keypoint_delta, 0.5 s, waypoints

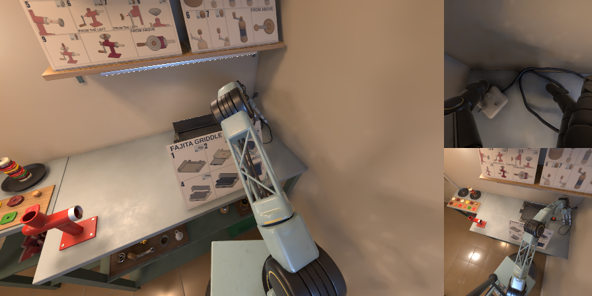R 229 673 967, 53 82 22, 38 0 -92, 118, tips 0 -72 176, 30 125 157, 0 69 178, -30 125 157. Base. Camera 703, 0 72 69, 100 0 0

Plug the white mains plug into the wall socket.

R499499498501502494499499503t500501500i500501500m500500500r500500500
